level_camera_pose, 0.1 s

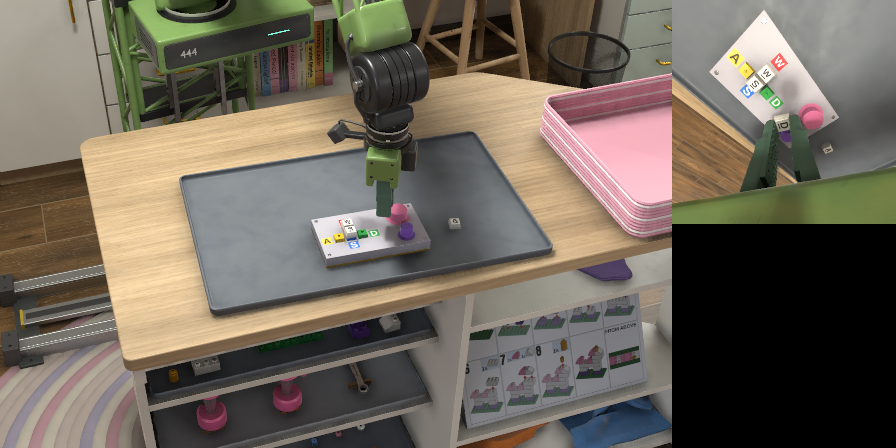R 74 938 1193, 0 100 0, 17 0 99, 16. Base. Camera 1004, 0 63 78, 100 0 0
R518734548500600500517500599016 B500500500

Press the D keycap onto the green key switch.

R513736547500600500487500599000
